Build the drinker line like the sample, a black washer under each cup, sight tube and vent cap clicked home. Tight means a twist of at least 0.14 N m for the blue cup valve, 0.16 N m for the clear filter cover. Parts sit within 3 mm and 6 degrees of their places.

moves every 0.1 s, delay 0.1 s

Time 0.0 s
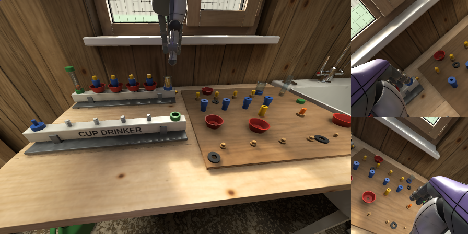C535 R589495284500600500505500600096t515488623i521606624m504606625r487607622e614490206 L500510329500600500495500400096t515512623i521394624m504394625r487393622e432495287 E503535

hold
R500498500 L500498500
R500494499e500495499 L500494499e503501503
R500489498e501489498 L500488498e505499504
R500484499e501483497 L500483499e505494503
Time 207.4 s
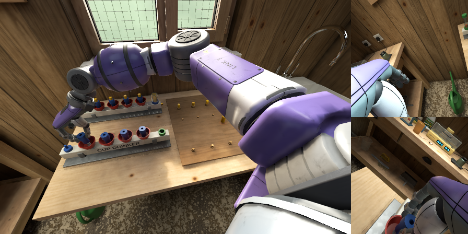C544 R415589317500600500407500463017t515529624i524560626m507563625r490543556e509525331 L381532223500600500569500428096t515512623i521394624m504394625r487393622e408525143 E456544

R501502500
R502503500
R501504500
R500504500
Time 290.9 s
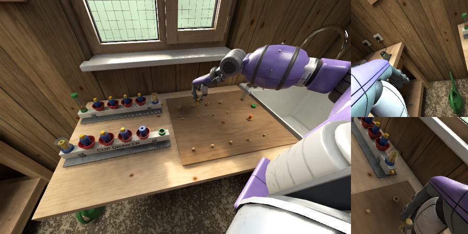C544 R524586370500600501431500572005t515535625i525554626m506557625r490543556e600531307 L381532223500600500569500428096t515512623i521394624m504394625r487393622e408524143 E456544

R454491467
R453491468
R455492469
R454492468
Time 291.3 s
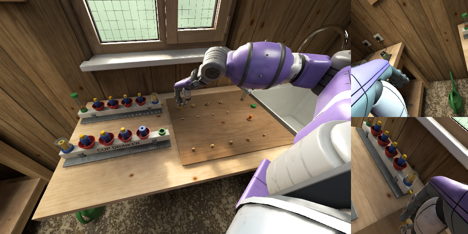C544 R505582356500600500431500572004t516536624i524553625m506557625r490543556e593530315 L381532223500600500569500428096t515512623i521394624m504394625r487393622e408524143 E456544

R454493468
R453494468e459493528
R455497468e454490526
R459499471e453493521
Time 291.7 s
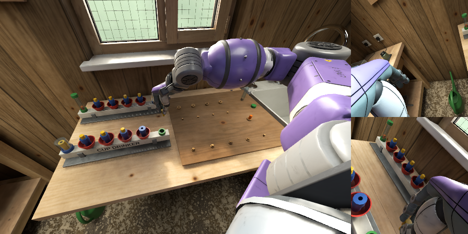C544 R485579342500600500431500572004t516536624i524553625m506557625r490543556e578528326 L381532223500600500569500428096t515512623i521394624m504394625r487393622e408524143 E456544

R464502475e458497517
R472504481t500511496i498496498
R485509489
R493506495t499509497i499497499
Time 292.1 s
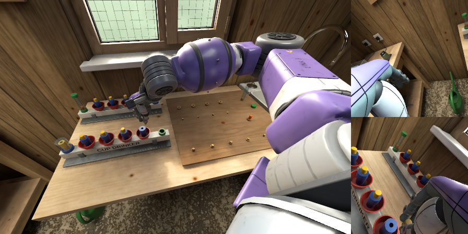C544 R470580331501600500431500572004t516536624i524553625m506557625r490543556e560526334 L381532223500600500569500428096t515512623i521394624m504394625r487393622e408524143 E456544

R498504498t499507498i499497499m501495498
hold
R500501500
Rm500495498
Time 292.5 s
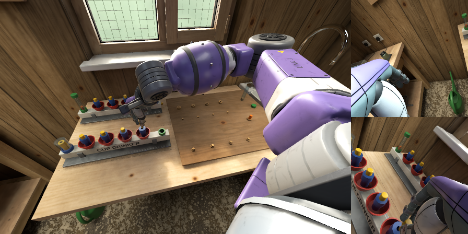C544 R467582329500600500431500572005t515535624i524553625m506557626r490543556e557527335 L381532223500600500569500428096t515512623i521394624m504394625r487393622e408524143 E456544

R500501501
R499502501
R498504501
R499505501
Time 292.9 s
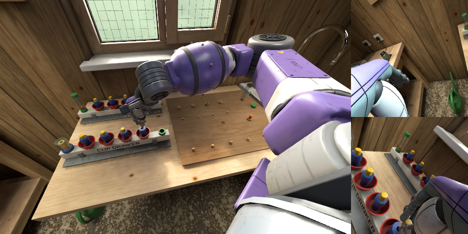C544 R467582330500600500431500572005t515535624i524553625m507558626r490543556e557527335 L381532223500600500569500428096t515512623i521394624m504394625r487393622e408524143 E456544

R500505500
R501505500
R500505500
R500505501
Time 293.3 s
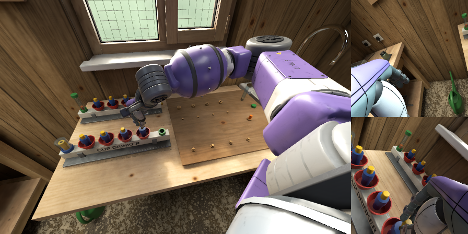C544 R467584330500600500431500572005t515535624i524553625m507558626r490543556e557528335 L381532223500600500569500428096t515512623i521394624m504394625r487393622e408524143 E456544

R500505501i499498499m499494497
R500505500
R500505500
R500505501t499509497m500493497
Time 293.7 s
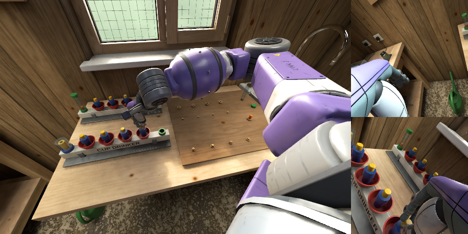C544 R467586330500600500431500572005t515535624i524553625m506557626r490543556e557529335 L381532223500600500569500428096t515512623i521394624m504394625r487393622e408524143 E456544

R500504501
R500499501t499511496i499497499
hold
R500500501
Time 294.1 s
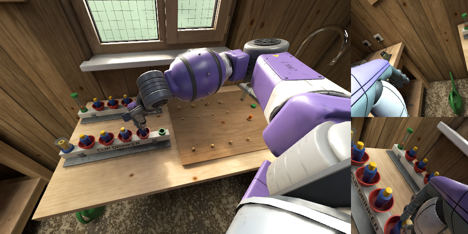C544 R467587330500600500431500572005t515535624i524553625m506557626r490543556e556529335 L381532223500600500569500428096t515512623i521394624m504394625r487393622e408524143 E456544

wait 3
R500499501t500507498i500498500m500495498
Rt500501500i500499500m500499500
Rt500499500i500501500m500501500
R500498501t500499500i500502500m500502500
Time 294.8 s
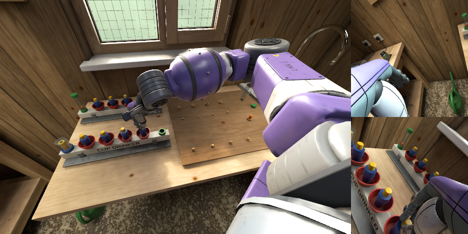C544 R467587330500600500431500572006t515534624i524553625m506558626r490543556e557529335 L381532223500600500569500428096t515512623i521394624m504394625r487393622e408524143 E456544

R501492501t500498500i500503500m500502500
R502487501t500498500i500503500m500503500
R510486502t500493500i500510500m500507500r500499503
R521489505t500492500i500512500m500509500r500498506
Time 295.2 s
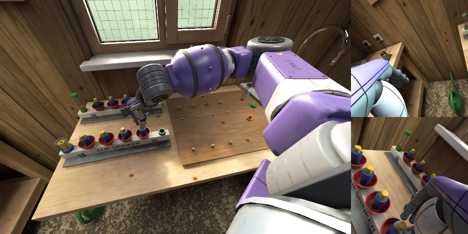C544 R468583330500600500431500572012t515532625i524557625m506561626r490543556e557528335 L381532223500600500569500428096t515512623i521394624m504394625r487393622e408524143 E456544

R535494509t500495500r500497507
R545498512t500498500r500499506
R552501514m500501499r500500504
R553504514r500500503
